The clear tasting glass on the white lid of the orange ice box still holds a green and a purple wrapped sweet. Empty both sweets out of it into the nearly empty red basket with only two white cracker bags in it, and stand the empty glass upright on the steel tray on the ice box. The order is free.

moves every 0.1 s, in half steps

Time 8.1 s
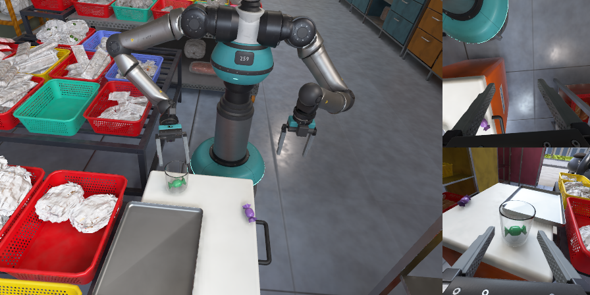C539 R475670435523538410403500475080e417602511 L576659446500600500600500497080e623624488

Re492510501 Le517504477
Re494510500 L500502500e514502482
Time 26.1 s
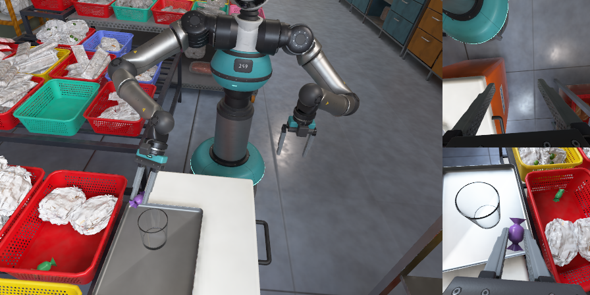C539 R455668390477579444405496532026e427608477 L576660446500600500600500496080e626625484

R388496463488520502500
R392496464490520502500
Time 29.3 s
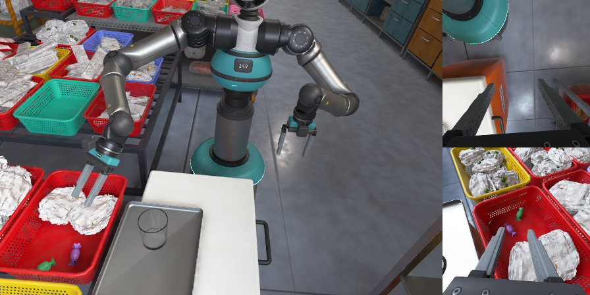C539 R418662382460571441417499555041e424605481 L576660446500600500600500496080e626625484

R504482505
R501494502
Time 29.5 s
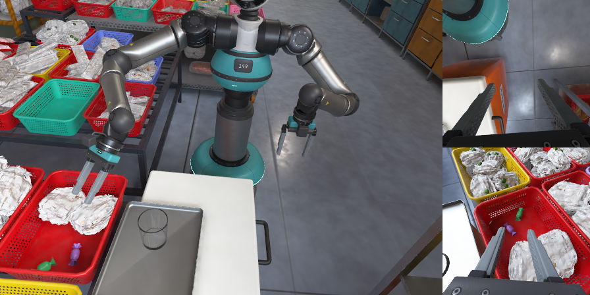C539 R418660383461571441417499555041e423604481 L576660446500600500600500496080e626625484

R500498500
hold
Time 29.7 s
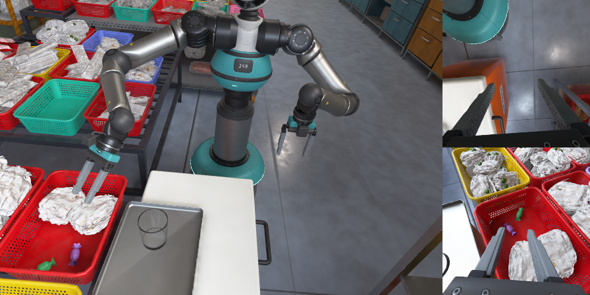C539 R418659383461571441417499555041e423604482 L576660446500600500600500496080e626625484

hold
hold
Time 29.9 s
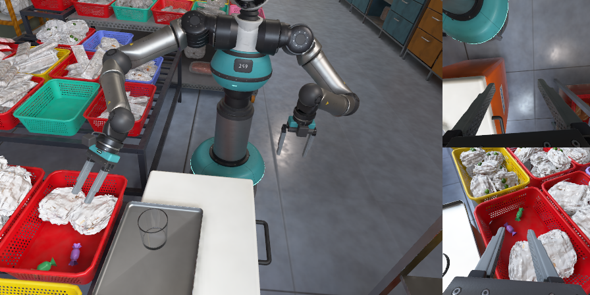C539 R418659383461571441417499555041e423604481 L576660446500600500600500496080e626625484

hold
hold
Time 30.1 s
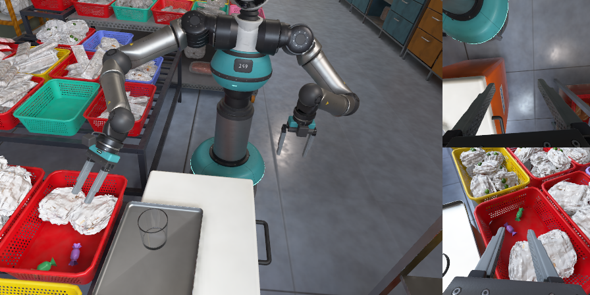C539 R418659383461571441417499555041e423604481 L576660446500600500600500496080e626625484

hold
hold
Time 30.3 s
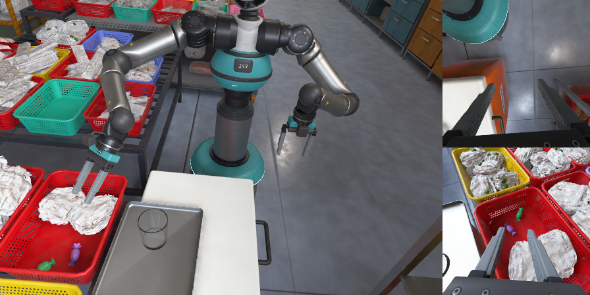C539 R418659383461571441417500555041e423604481 L576660446500600500600500496080e626625484

done
